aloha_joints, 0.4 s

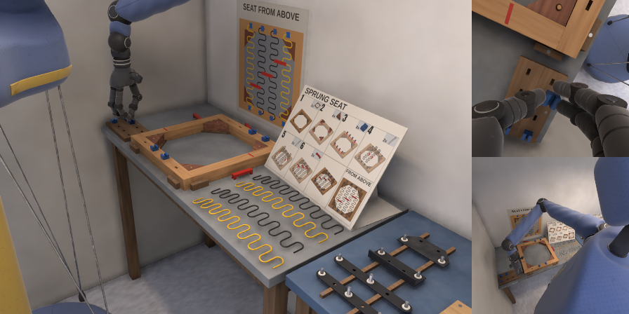R joints 84 14 -114 114 -69 -16 10, 536 56 106, 1 1 -100, -100 3 -1, 11, tips 0 -18 176, 15 13 176, -15 19 178. Torso joints 887. Base. Camera -541 -1128 696, 75 49 -45, 55 -84 0
[1.465, 0.236, -1.985, 1.993, -1.201, -0.283, 0.183, 0.07, 0.000, -0.018, 0.176, 0.015, 0.013, 0.176, -0.015, 0.019, 0.178, 0.887, 0.000, 0.000, 0.000]

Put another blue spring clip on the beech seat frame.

[1.475, 0.412, -2.050, 2.163, -1.176, -0.360, 0.148, 0.00, 0.000, -0.013, 0.174, 0.015, 0.012, 0.176, -0.015, 0.012, 0.176, 0.887, 0.000, 0.000, 0.000]
